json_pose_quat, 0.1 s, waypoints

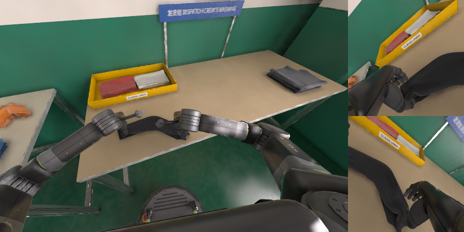R 426 -81 50, 0 0 -100, 100 0 0, 50, tips 15 14 124, 21 79 125, 4 79 126, -13 80 122, -28 82 109. L 460 189 52, 3 1 -100, -96 -28 -3, 50, tips 15 -14 124, 21 -79 125, 4 -79 125, -13 -80 122, -27 -82 110. Base. Head -8 48. Camera 96 -10 560, 62 -9 -78, -14 -99 1
{"right": {"position": [0.426, -0.081, 0.050], "rotation": [0.001, -0.706, -0.708, 0.000], "gripper": 0.050, "thumb": [0.015, 0.014, 0.124], "index": [0.021, 0.079, 0.125], "middle": [0.004, 0.079, 0.126], "ring": [-0.013, 0.080, 0.122], "little": [-0.028, 0.082, 0.109]}, "left": {"position": [0.460, 0.189, 0.052], "rotation": [0.012, -0.800, 0.600, -0.010], "gripper": 0.050, "thumb": [0.015, -0.014, 0.124], "index": [0.021, -0.079, 0.125], "middle": [0.004, -0.079, 0.125], "ring": [-0.013, -0.080, 0.122], "little": [-0.027, -0.082, 0.110]}, "base": [0.000, 0.000, 0.000], "head": [-0.139, 0.837]}

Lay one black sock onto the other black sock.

{"right": {"position": [0.426, -0.082, 0.062], "rotation": [0.001, -0.690, -0.724, 0.000], "gripper": 0.051, "middle": [0.004, 0.079, 0.125], "ring": [-0.012, 0.080, 0.122]}, "left": {"position": [0.459, 0.192, 0.069], "rotation": [0.012, -0.800, 0.599, -0.008], "middle": [0.004, -0.080, 0.125], "ring": [-0.013, -0.081, 0.122], "little": [-0.028, -0.082, 0.109]}, "head": [-0.122, 0.828]}
